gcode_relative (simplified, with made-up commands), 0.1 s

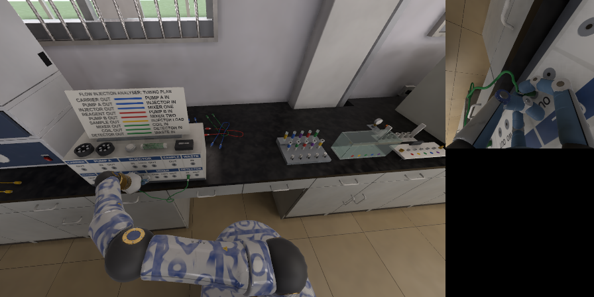R 465 517 44, 47 -2 -88, 88 -3 48, 16, tips 0 29 102, 10 2 130, -10 1 129. Base. Head -5 47. Camera 19 144 749, 68 -6 -73, -9 -100 0

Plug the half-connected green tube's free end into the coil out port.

G91 G1 X0.0 Y0.0 Z0.0 A0.0 B0.0 C0.0 S38.3
M100 (index) 1.7 2.3 2.0
M100 (middle) -2.3 3.8 2.0
